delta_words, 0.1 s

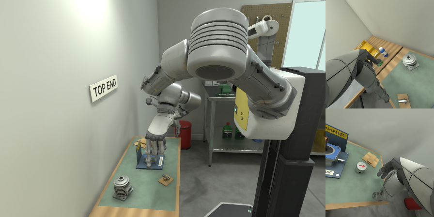R 31 454 875, -2 100 0, -85 -2 52, 52, tips 13 17 134, 26 85 136, 6 85 135, -11 43 71. L -35 356 531, 0 100 0, 38 0 93, 71, tips 9 8 134, 16 -110 135, 7 -47 81, -11 -43 72. Base. Camera 522, -1 33 94, 100 3 0

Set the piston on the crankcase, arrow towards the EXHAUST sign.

R left 16 up 4 near 9 cw 3 close 1t500500500i500500500m500499500r500500501 L left 2 up 7 near 20 close 13t502490500i500508501m500500499r500500500 B500500500
